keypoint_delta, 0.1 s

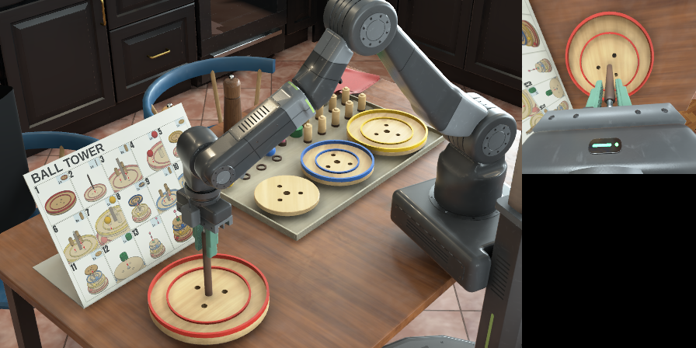R -115 1002 1270, 0 100 0, 72 0 -70, 23. Base. Camera 1152, 0 55 84, 100 1 0

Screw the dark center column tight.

R500500499491499484510499516 B500500500
